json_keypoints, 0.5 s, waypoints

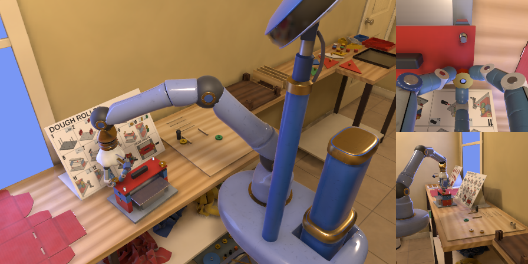R 407 429 133, 0 1 -100, 40 92 1, 20, tips 0 -17 146, 16 9 146, -15 9 146. Base. Camera -398 738 909, 62 -53 -58, -65 -76 -1
{"arm": {"points": [406.2, 428.7, 253.1, 398.7, 411.3, 133.0, 414.6, 447.5, 133.2], "thumb": [0.0, -17.0, 146.1], "index": [16.5, 9.0, 146.2], "middle": [-15.2, 8.8, 146.1]}, "base": [0.0, 0.0, 0.000]}

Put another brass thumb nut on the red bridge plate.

{"arm": {"points": [405.9, 429.2, 252.6, 393.9, 429.3, 132.5, 418.5, 430.2, 132.6], "thumb": [1.0, -10.0, 143.2], "index": [5.6, 3.0, 141.0], "middle": [-5.2, 2.4, 141.2]}, "base": [0.0, 0.2, 0.000]}
